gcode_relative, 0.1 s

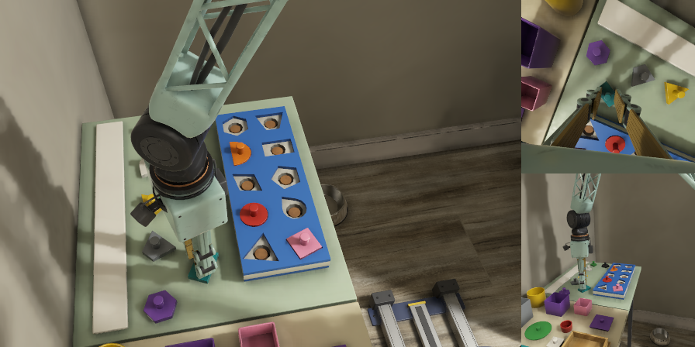R 664 -335 822, 0 0 -100, 30 -95 0, 34. Camera 639 133 1644, -11 -61 -79, -98 19 0

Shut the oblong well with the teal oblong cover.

G91 G1 X0.0 Y0.0 Z0.0 A0.0 B0.0 C0.0 S12.7
